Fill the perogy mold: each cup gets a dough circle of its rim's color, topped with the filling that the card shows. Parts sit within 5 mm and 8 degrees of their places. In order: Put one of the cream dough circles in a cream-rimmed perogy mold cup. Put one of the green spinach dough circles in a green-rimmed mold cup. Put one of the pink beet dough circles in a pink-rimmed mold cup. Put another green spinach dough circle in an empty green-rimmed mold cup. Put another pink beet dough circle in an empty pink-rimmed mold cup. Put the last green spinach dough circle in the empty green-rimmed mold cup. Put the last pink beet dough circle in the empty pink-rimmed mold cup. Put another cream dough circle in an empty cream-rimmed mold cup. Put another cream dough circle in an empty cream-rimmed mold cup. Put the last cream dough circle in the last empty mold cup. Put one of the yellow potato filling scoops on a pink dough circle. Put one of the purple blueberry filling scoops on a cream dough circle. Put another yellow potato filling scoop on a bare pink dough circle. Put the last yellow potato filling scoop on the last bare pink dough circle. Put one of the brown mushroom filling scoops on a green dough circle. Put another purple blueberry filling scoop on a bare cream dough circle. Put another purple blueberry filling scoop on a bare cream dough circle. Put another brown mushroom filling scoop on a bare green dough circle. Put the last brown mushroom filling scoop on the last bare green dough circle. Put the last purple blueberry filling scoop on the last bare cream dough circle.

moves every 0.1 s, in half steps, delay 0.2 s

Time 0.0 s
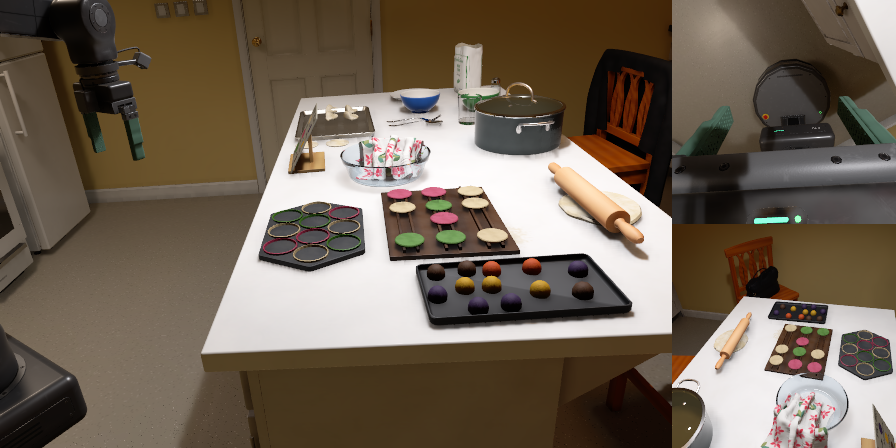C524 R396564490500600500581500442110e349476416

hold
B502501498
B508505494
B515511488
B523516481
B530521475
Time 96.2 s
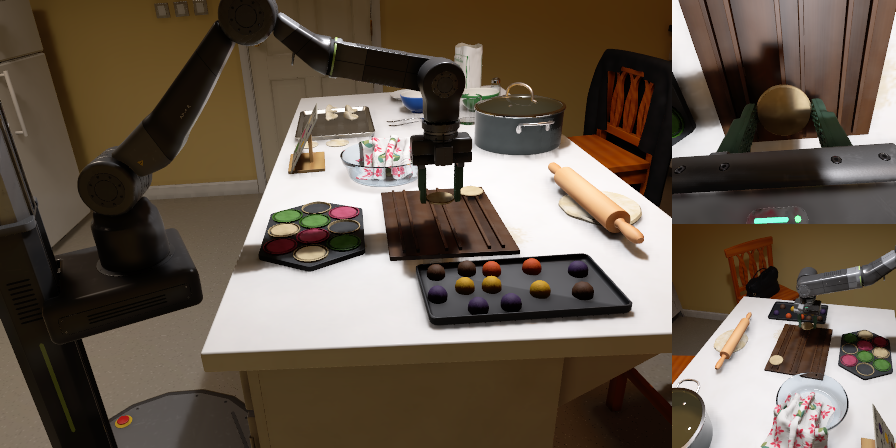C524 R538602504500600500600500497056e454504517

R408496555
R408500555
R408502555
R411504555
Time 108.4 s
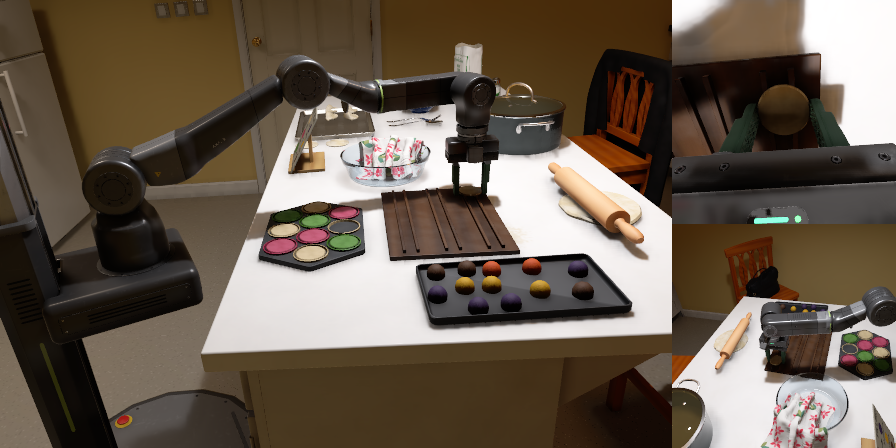C524 R571618544500600500600500497051e479546538

R497498500500500500518
hold
hold
hold
hold
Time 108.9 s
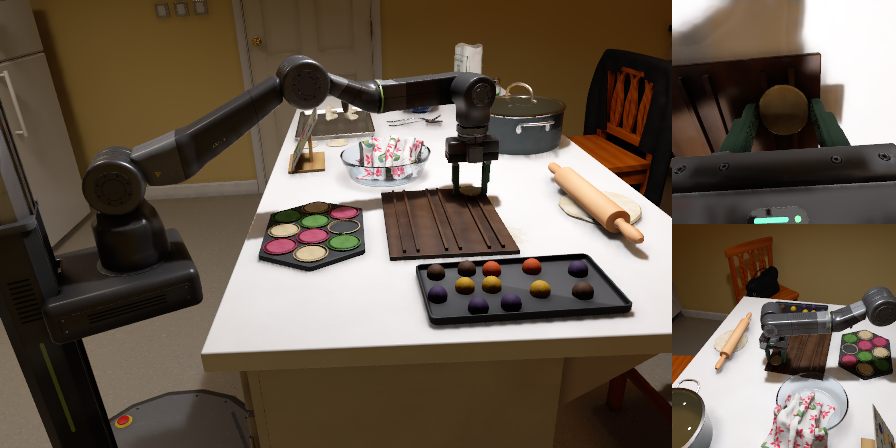C524 R571618544500600500600500497069e479546538

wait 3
R497494500500514500503
R496490501500526500500
R497492503500520500500
hold
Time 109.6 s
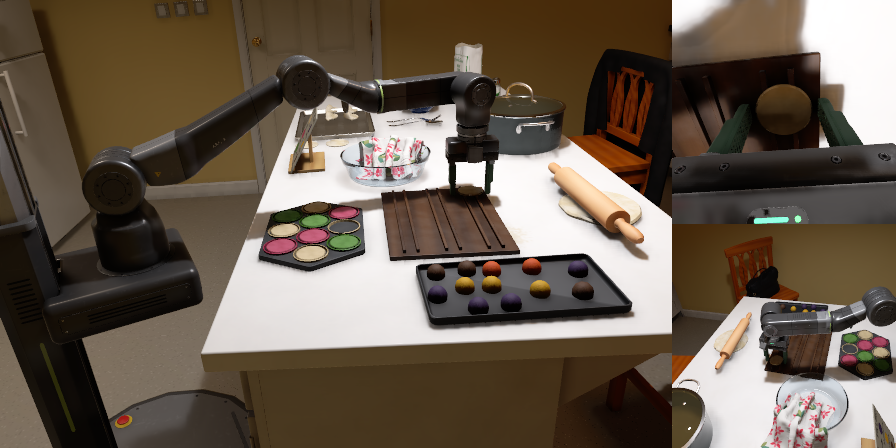C524 R571617544500600500599500490069e479546538

hold
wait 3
R497500500
R497504500500500497497
hold
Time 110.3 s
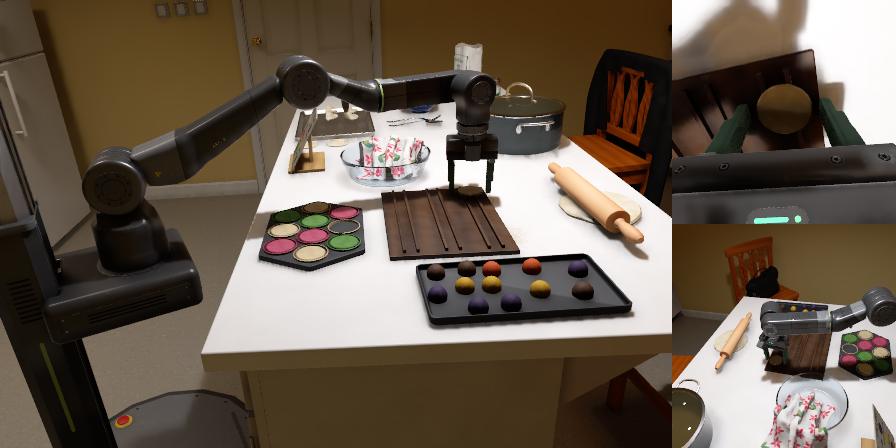C524 R571617545500600500599500484072e479546538

R497500500500500500500
R497498500500500500497
hold
R497498500500500500497
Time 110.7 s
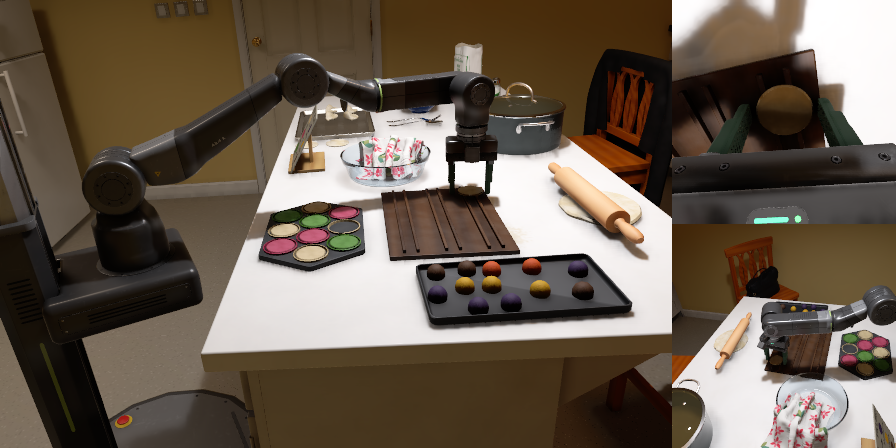C524 R571618544500600500599500484066e479545538

hold
R497498500500500500497
hold
R497498500500500500497
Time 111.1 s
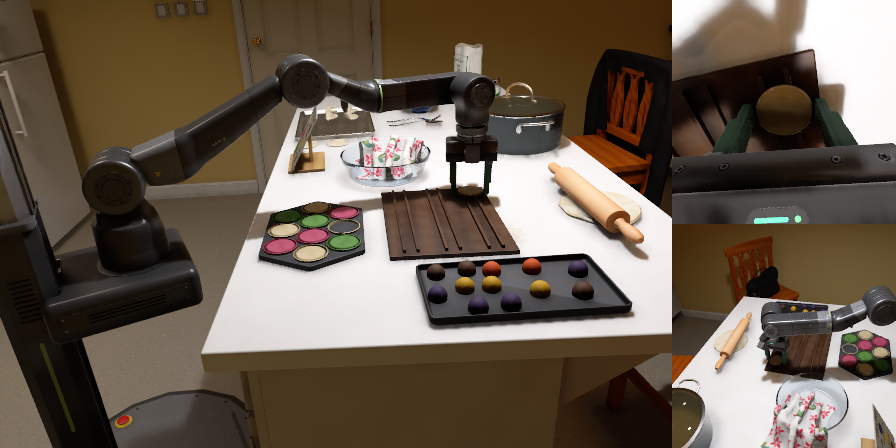C524 R571618544500600500599500484060e479545538

hold
hold
hold
hold
